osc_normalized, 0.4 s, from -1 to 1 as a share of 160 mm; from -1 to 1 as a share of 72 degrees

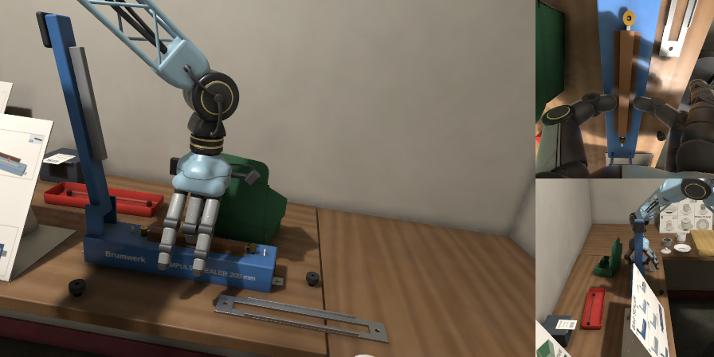R 701 -4 82, -1 1 -100, -94 -33 0, 24, tips 0 -25 157, 30 110 168, 0 23 160, -30 108 169. Camera 201 -344 437, 87 36 -34, 43 -90 12

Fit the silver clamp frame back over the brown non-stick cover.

[-0.002, -0.272, 0.124, 0.000, 0.000, 0.000, 0.43, 0.000, -0.069, 0.007, 0.000, 0.048, -0.036, 0.000, 0.064, 0.002, 0.000, 0.054, -0.039]
